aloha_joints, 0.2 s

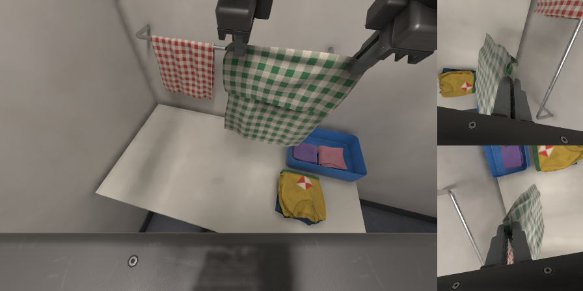R joints 161 34 -114 131 -75 32 107, 410 -254 600, 40 -11 -91, -87 25 -42, 9. L joints 143 0 -98 98 -70 26 88, 470 -44 599, 40 -12 -91, 87 -24 42, 3. Torso joints 855. Base. Head 0 56. Camera 123 0 758, 56 0 -83, 0 -100 0
[2.498, -0.006, -1.715, 1.709, -1.222, 0.459, 1.542, 0.02, 2.808, 0.585, -1.985, 2.291, -1.303, 0.556, 1.860, 0.08, 0.855, 0.000, 0.000, 0.000, 0.001, 0.977]

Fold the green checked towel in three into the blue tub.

[2.497, -0.007, -1.716, 1.708, -1.223, 0.459, 1.540, 0.05, 2.807, 0.585, -1.986, 2.290, -1.304, 0.555, 1.858, 0.05, 0.855, 0.000, 0.000, 0.000, 0.000, 0.977]
